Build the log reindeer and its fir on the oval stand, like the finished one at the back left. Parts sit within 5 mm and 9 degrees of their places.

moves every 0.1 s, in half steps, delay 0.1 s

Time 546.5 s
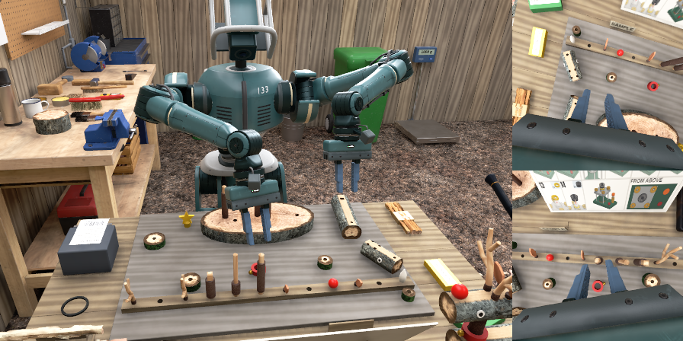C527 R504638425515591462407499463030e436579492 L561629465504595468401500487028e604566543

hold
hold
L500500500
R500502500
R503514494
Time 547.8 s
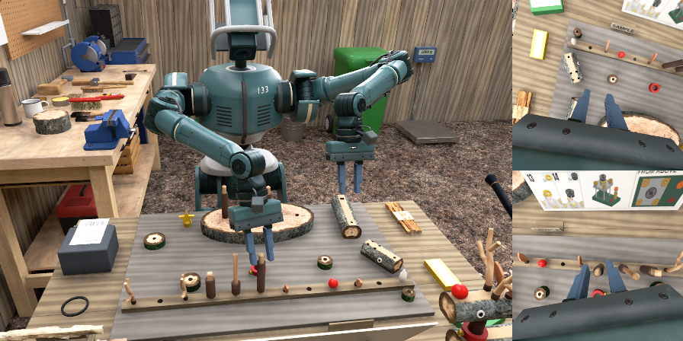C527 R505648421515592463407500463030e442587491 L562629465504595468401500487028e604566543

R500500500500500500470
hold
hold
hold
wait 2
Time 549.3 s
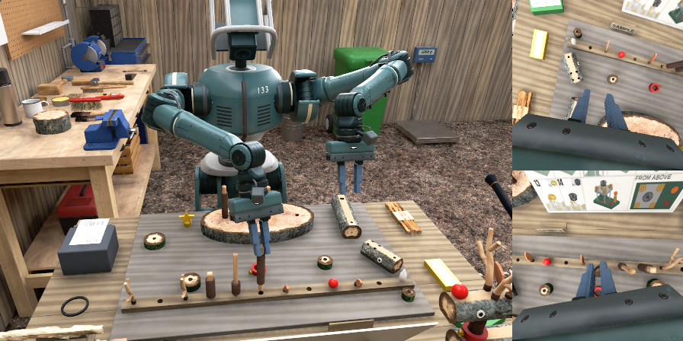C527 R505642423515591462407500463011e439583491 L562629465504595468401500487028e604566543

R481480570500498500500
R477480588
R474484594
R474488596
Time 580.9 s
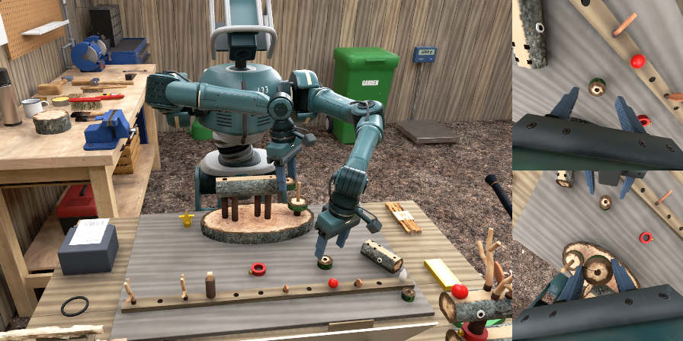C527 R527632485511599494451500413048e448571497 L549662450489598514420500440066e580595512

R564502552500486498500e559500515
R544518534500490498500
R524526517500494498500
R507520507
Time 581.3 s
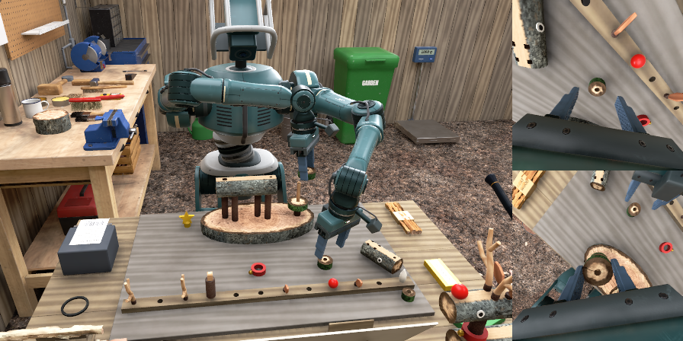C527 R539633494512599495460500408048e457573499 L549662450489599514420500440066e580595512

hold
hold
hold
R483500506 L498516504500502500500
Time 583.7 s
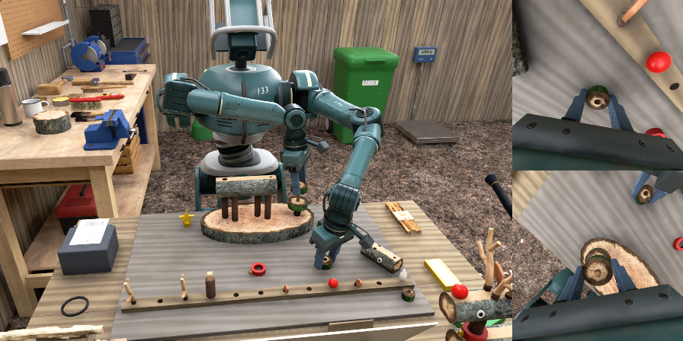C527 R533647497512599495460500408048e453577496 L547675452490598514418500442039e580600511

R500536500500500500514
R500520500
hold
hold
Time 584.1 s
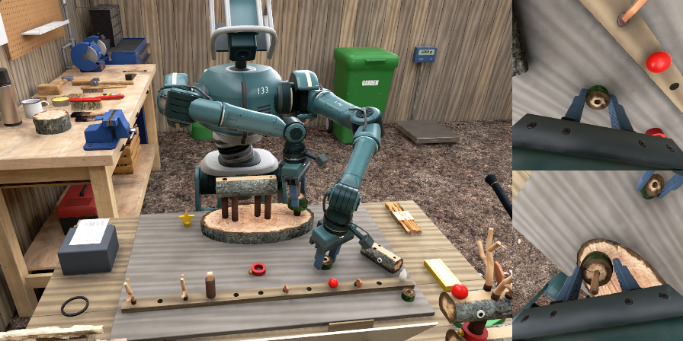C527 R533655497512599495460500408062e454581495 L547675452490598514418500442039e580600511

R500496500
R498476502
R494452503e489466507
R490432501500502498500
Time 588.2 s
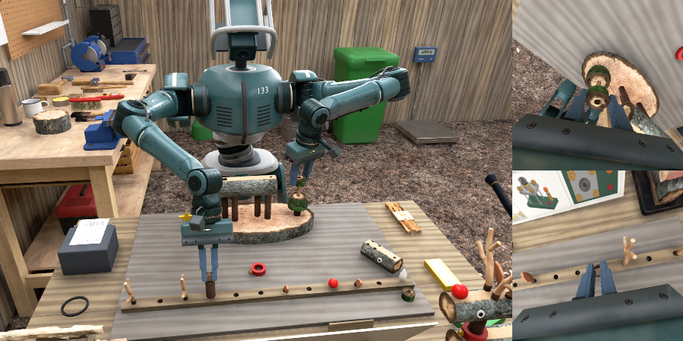C527 R476658417505591459401499487011e421589491 L533639498489599514421500439039e601576532

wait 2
L500514500
L500528500
L500538500
L500542500
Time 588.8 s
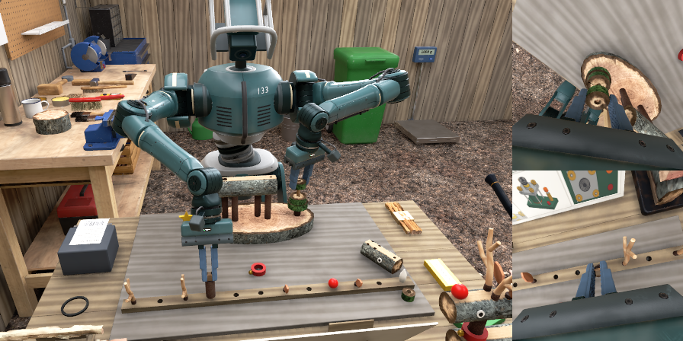C527 R476658417505591459401499487011e421589491 L533644498489599514421500439039e601578531

L500534500e497508494
L500524500500500500512
L500512500
hold
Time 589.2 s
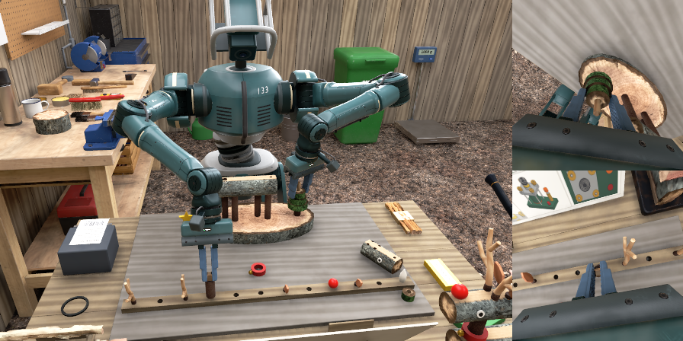C527 R476658417505591459401499487011e421589491 L533650498490599514421500439051e601580530

hold
R500496500 L500496500
R500482500 L502480496
R500466502 L505462495
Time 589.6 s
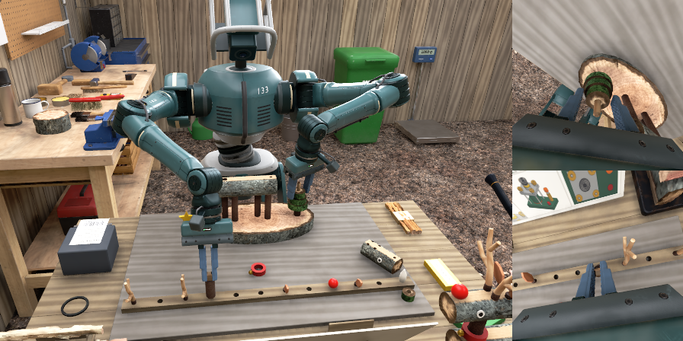C527 R476656417505591459401499487011e421588491 L533648498490599514421500439051e601579530

R500462512 L507460493
R503462527e487466508 L512470487498500498500
R504454547 L526482471495502495500
R504444567 L542492453491504493500
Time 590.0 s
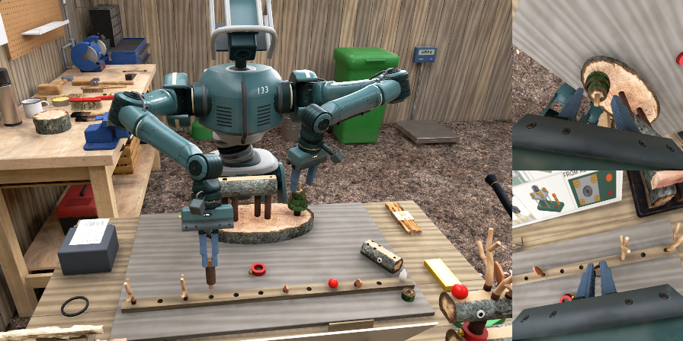C527 R477647423505591459401499487011e418581493 L536641494491599512420500440051e601577532

R504440579 L558502437487506490500
R506440583 L568506424483508488505e502500502
R505442585 L571510418481508488500e502500502
R505442587 L571512418478508485500
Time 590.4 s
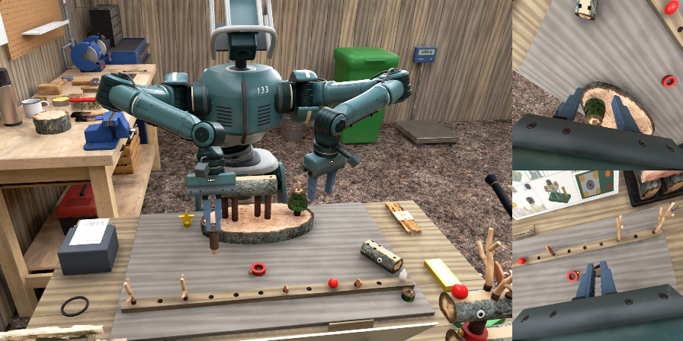C527 R477634440505591459401499487011e410571499 L550642479499600501417500444056e602577532

R505444589 L573518418476510485500
R505444589e480456532 L571518416476510485500
R505446589 L569520416474510485500
R505448591 L567522416474510485500
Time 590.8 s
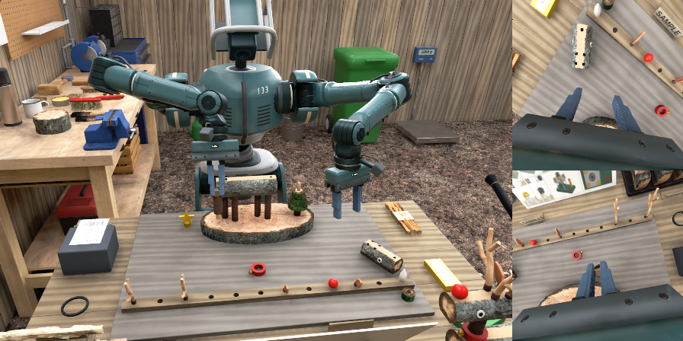C527 R478622460505591459401499487011e405562505 L565646461510598483413500450056e602580532

R506450594 L569524416473510487500
R507454592 L565526417473510489500e497518490
R507462590 L563532417475510489500e495520489
R504470581 L559536419477510489500e490526483
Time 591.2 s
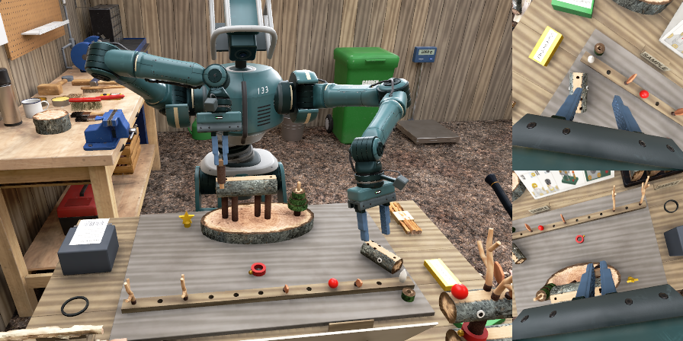C527 R479612479505591459401499487011e403555511 L580652444517592465410500457056e602585529

R502488561 L554542424479508491500
R503504537 L545544431481506492500
R504508517 L531542447485506494500
R501504504 L516532466490504497500
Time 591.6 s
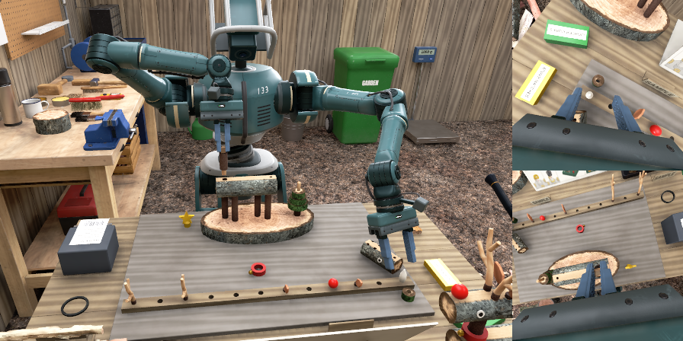C527 R480611488505591459401499487011e403552513 L590661430520586453408501462056e599592525

L506518485
hold
L498500498
hold
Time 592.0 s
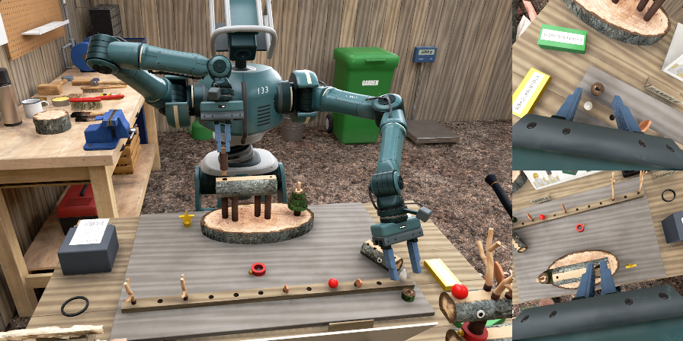C527 R480612488505591459401499487011e403553513 L591663427521585451408500462056e598594524

L500500500
R500502502 L500502500
R501510504 L503516494
R501518508498500500500e504496502 L503530488500502500500
R501518504 L506540481
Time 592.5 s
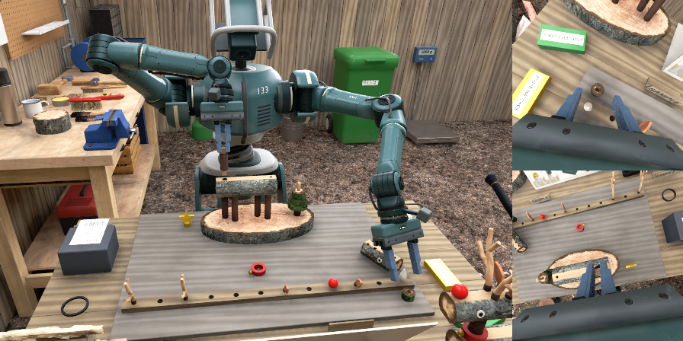C527 R480613489505591459401499487011e403552513 L591665427520585451407500462056e597596523

R500514502 L509540477
R500516500 L506534481
R500518500 L506522487498500500460
R500520500 L503510494498500500460
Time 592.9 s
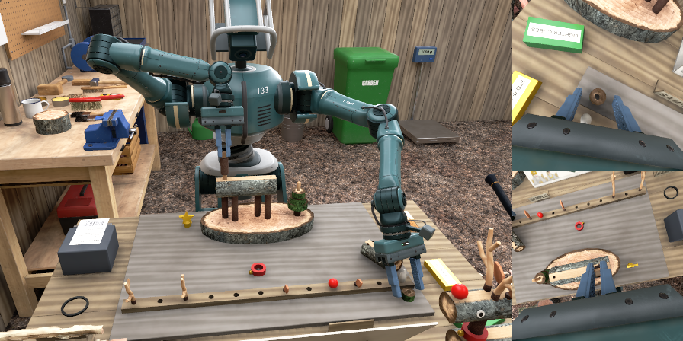C527 R480617489505591459401499487011e403553513 L593673422520585451407500463056e593601519

R500524500 L500502498500500500460
R500516500 L500500500500500500460
R500506500 L500500500500500500466
hold
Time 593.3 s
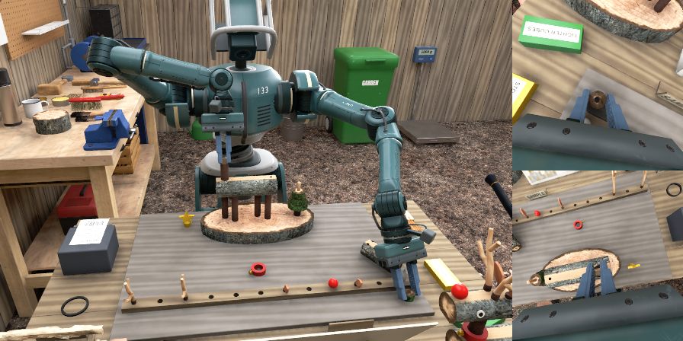C527 R480620489505591459401499487011e404554511 L593674422520585450407500463029e593602519

hold
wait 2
R500504500500500500512
hold
hold
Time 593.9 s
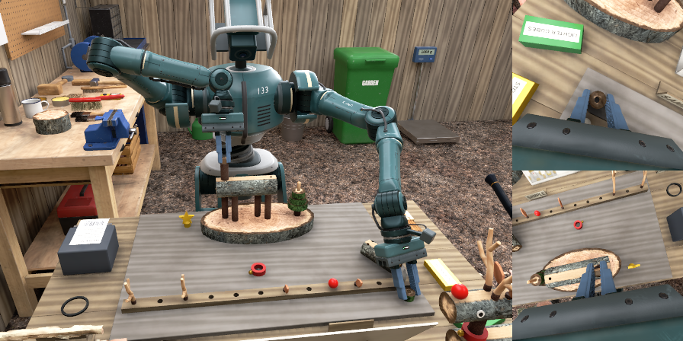C527 R480620489505591458401499487015e404554512 L593674422520585451407500463029e593602519

R500502500
R500488504 L500496496
R498470514 L501488492
R498460516500502500500 L498480484500498500500
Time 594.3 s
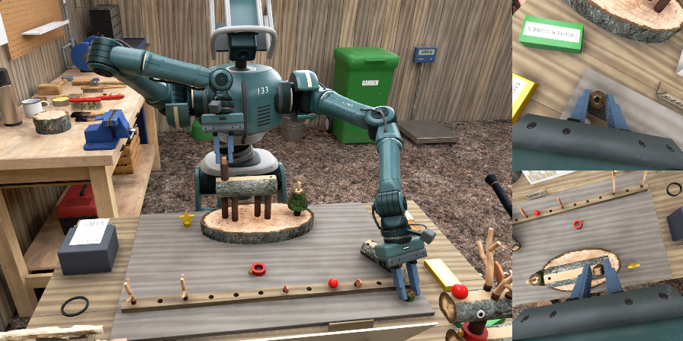C527 R480619490505591459401499487023e403553513 L593673422520585451407500463029e592601519

R499460510502504500500 L494474471500496500500
R501474488504504500500 L481470477500494500500
R503498462506508501500e509502493 L463462505500492500500
R505522440508514501500e521510478 L451454534500490500500
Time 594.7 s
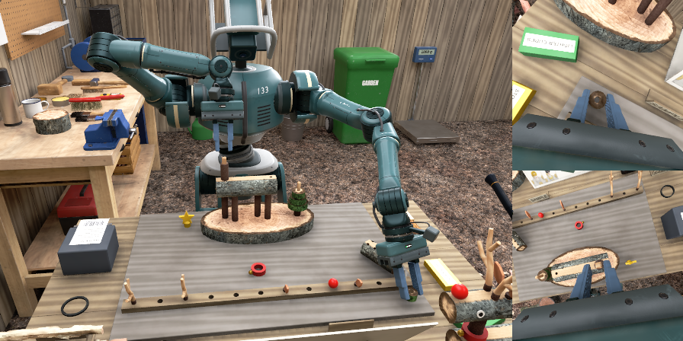C527 R480612490503592460400499490023e404552513 L590667418522585451409500460029e588599516

R509540425512520501500e533522464 L446454558500488500500
R512556417516524500540e540534457 L445456572500486500500
R516564417516526498540e544540455 L444460578502484500500
R520566422516528498540e548544456 L444460580502484500500
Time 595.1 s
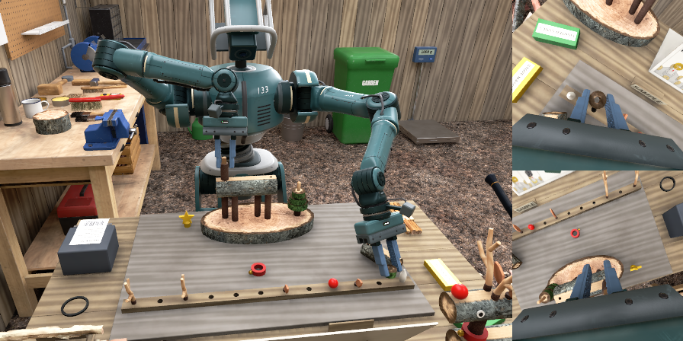C527 R482622474497595470400499506029e412559505 L578657430526584453413500451029e594587522

R521568426517530496500e552548458 L445462582502484500500
R525574429519530494500e553554460 L447466584502482500500
R529576433519530494500 L447466584502482500500
R534578438517530494500 L447466584500482500500
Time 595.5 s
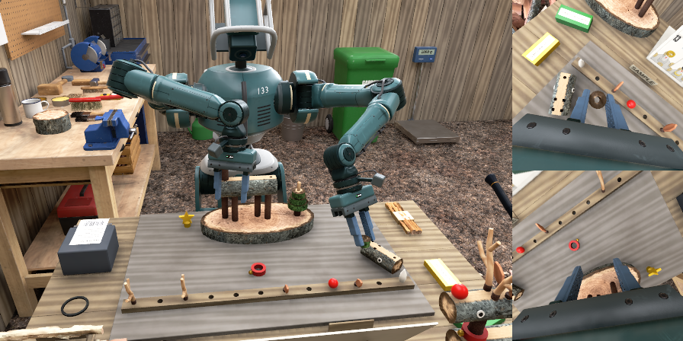C527 R487637458495599484404499527064e424570496 L567649447532584457419500441029e596580526

R539580442515528494500 L447466586500482502500e493462509
R546580453513524492500 L447468586502482502500
R551578464511522491500 L447470586502484500500
R549568478509518493500 L447472586502484500500
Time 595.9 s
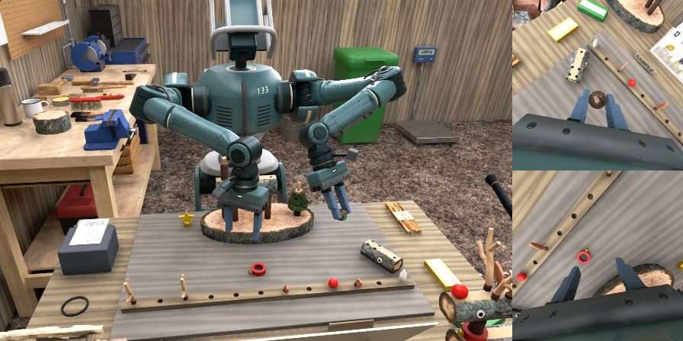C527 R496654447497600496411499546064e439585491 L555642465537584461428499431029e594572527

R541550491504512497500 L449470586502484500500
R526528499502506498500 L449472586502486500500
R512512500 L451474585502488500500
L459482571502490500500
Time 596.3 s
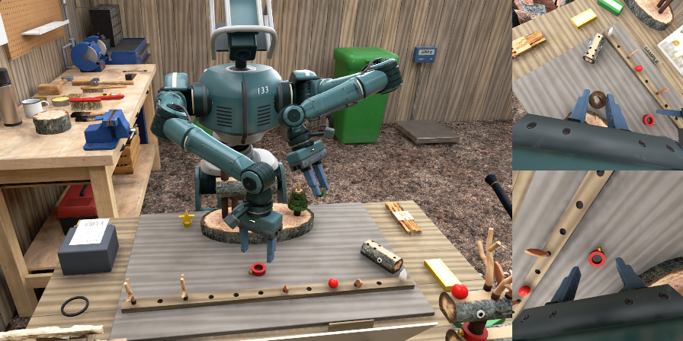C527 R503663445499600501415499552064e447592491 L544635484540584465435499424029e589567526

L469490555502494500500e474478495
L480496534502496500500
hold
hold
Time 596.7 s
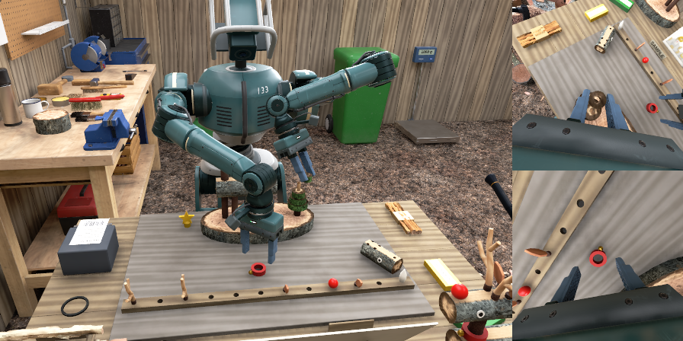C527 R503663445499600500415499552064e447592491 L538633494542584467439500421029e585563525

hold
R500512502500508500500 L487504510
R500526502498514500500 L475508519
R500542502498514500500 L480514516
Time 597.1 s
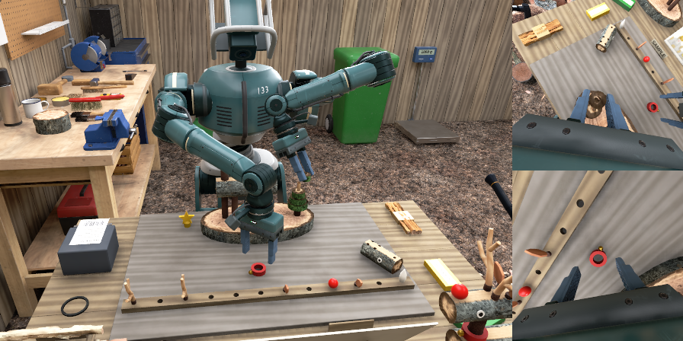C527 R503664445499600500416499554064e447592491 L537633494542585467439500421029e585563525

R498548500498512500500 L491516507
R500546500 L498516502
R500534500500502500460 L500516500
R500518500500500500460 L500520500
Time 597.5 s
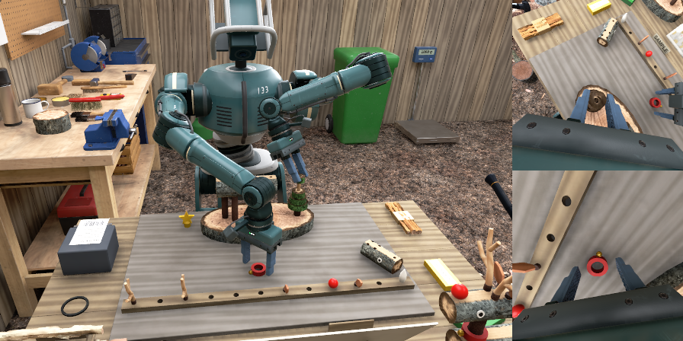C527 R503674445500600499421500561064e447598491 L534637496542585467439500421029e582565522

R500506500500500500460 L500526500
R500500500500500500460 L500530500
R502500500500500500460 L500532500
R502500498500500500463 L500520500
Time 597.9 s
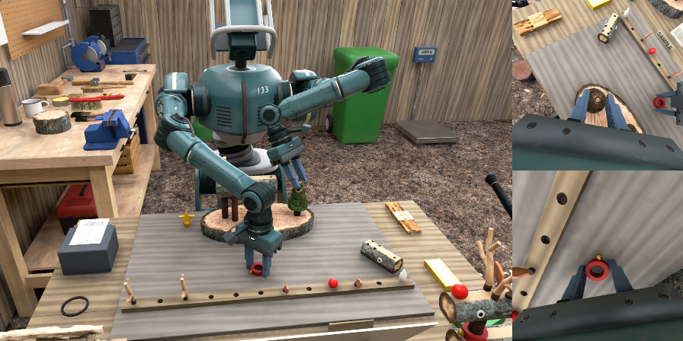C527 R503676445499600499421500561037e447599491 L534643497542585467439500421029e581568520

hold
L500506500
hold
L500506500502500502512
hold
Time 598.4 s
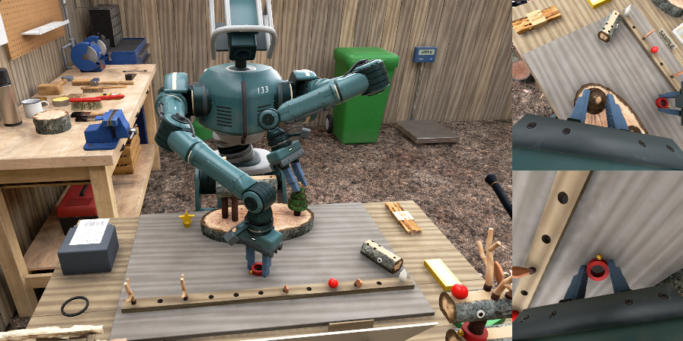C527 R503676445499600499421500561036e448599491 L534644497543584467439500421029e580568519

hold
L500502500500500500500
L498498500
L491484507
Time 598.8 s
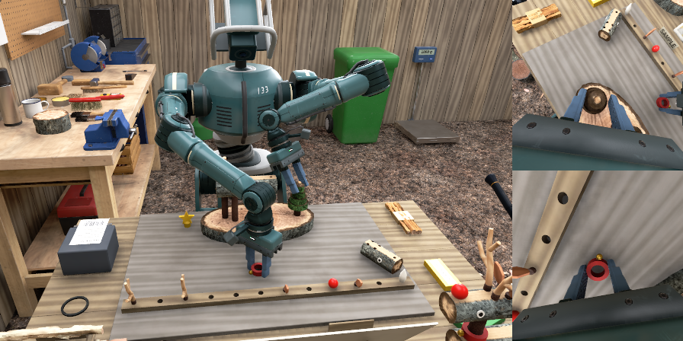C527 R503676445499600499421500561036e448599491 L534644497542584467439500421041e580568519

L486468512
L486460512500496500500
L495464505502488502500
L515476492503472504500
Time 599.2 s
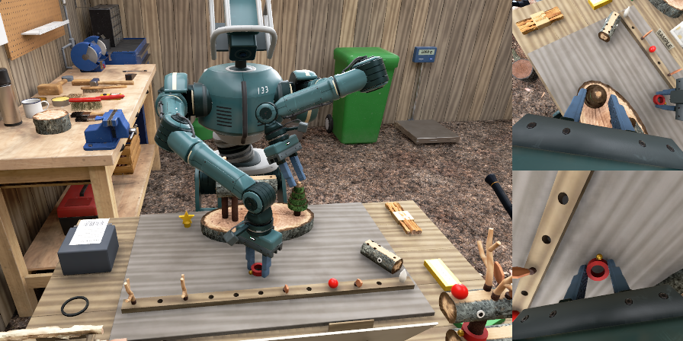C527 R503676445499600499421500561036e448599491 L532638499543585468440500420041e579565521

L535486478505458507500
L546498469505446511500e529508512
L551506466504436513533
L551510466502432512500
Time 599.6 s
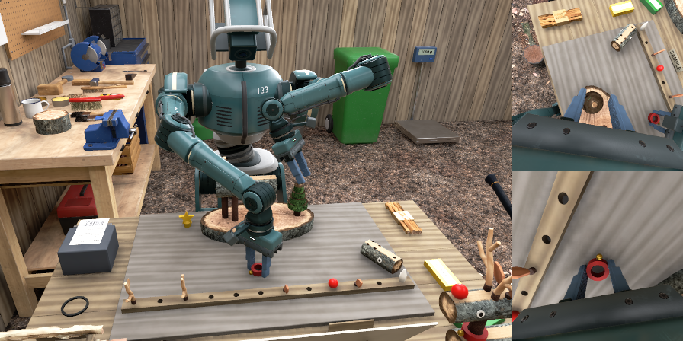C527 R503676445499600499421500561036e448599491 L539636494545588486471500404041e585567523

L546514469500432512500
L540516471498432514500
R500496502 L538516470496432514500
R500478502 L536514470496434514500
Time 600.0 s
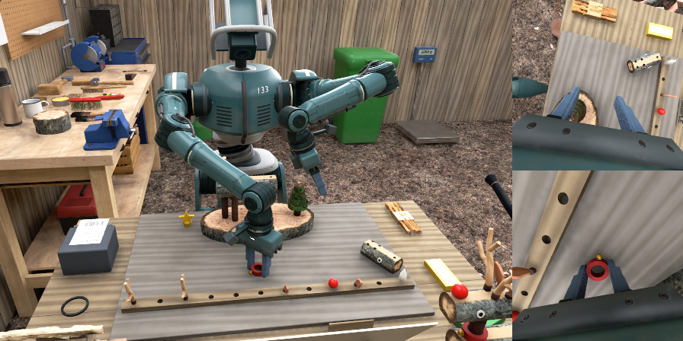C527 R503676445499600499421500561036e448599491 L549639487537593508522500402072e590572524

R498454502500502500500 L536514472494432513500e521514511
R495428509500508500500 L534514472493432511500
R488408519500512500500 L532514470491432511500
R480400528500514500500e459424507 L534516468489432509500
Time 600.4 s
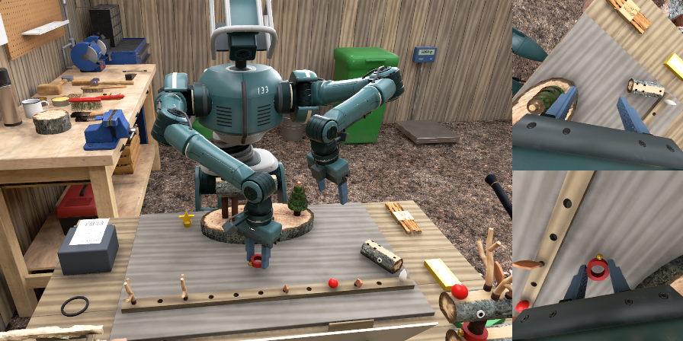C527 R502664446499600499423500564036e443589491 L557642481521596519567500426074e595576526

R475402537502516500500 L534518468489432509500
R472406545502516500500 L534518466487434506500
R467410550502518500500 L535518464487434504500
R463414556502518500500 L537518462488432502500
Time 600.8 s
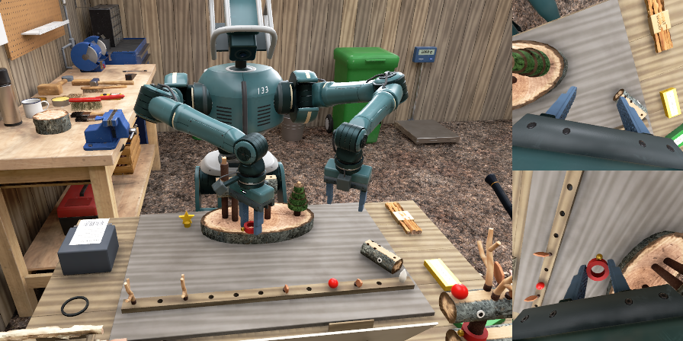C527 R497643455500600499431500573036e432574494 L564646474506598517595500468074e599580529

R460418560502520500500 L539518463486432502500
R458424563502520500500 L543520461486432500500e511506509
R455428567500518500500 L545522459486432498500e505504505
R453432571500516500500e440450543 L548524456486434496500
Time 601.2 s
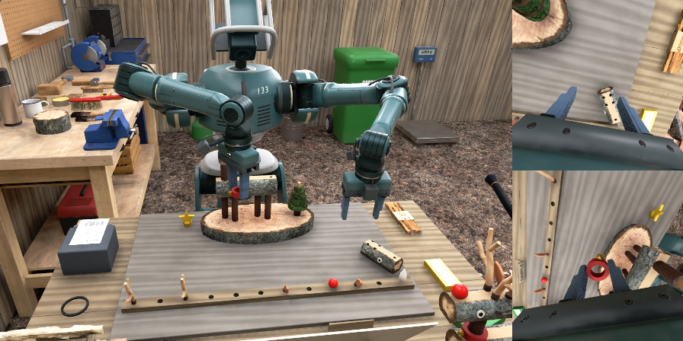C527 R488626468500600499443500582036e418562501 L573650466498600509598500519074e601582530

R453438573502516500500 L548526458489440495500
R453450573502514500500 L541524465491454495500
R455464567502512500500 L527520475492468497500
R466486548502508500500 L514512488496484498500
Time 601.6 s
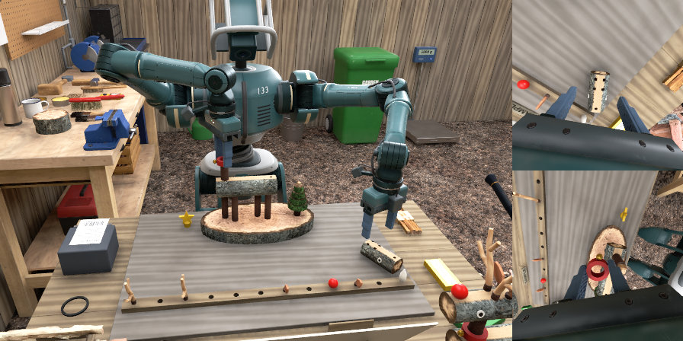C527 R478614483500600499452501588036e406555510 L583655458500600501583500556074e601584529

R480506530502504500500
R492510513502502500500 L502500498500500500500
R498504504
hold
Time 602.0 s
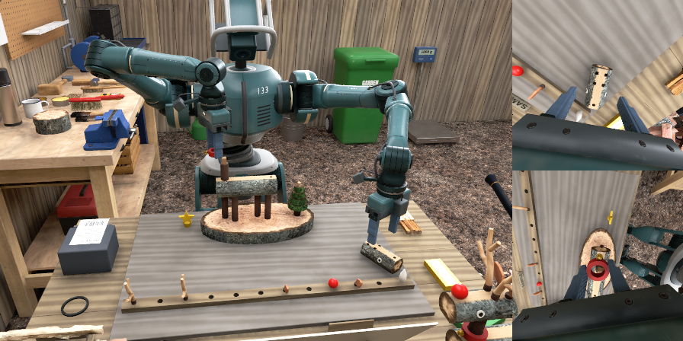C527 R474614489500600500455500589036e402556511 L584656456500600500580500560074e600585528

hold
R515502506 L498516504
R529504514e527488497 L495534505
R529508514 L497548506
